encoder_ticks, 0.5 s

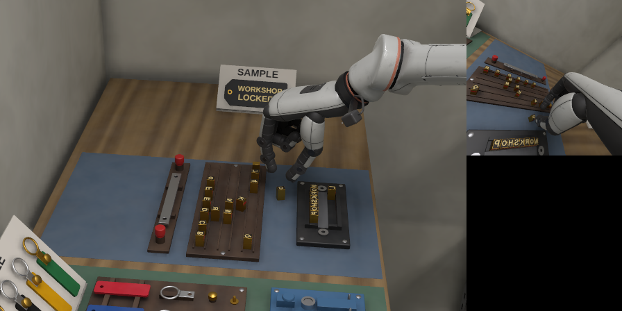R joints 30 -10 120 27 37 -61, 561 -186 63, 15 -1 -99, 99 -7 15, 6, tips 21 46 176, 22 86 178, 9 62 106, -14 57 94, -30 55 85. Torso joints 285. Base. Camera 170 947 799, 34 -79 -51, -91 -41 3
2394,1938,3416,2357,2470,1357,6,21,46,176,22,86,178,9,62,106,-14,57,94,-30,55,85,285,0,0,2048

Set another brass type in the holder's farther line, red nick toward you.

2486,2061,3299,2433,2797,839,7,21,47,177,22,85,178,9,62,106,-14,57,94,-30,55,85,285,0,0,2048
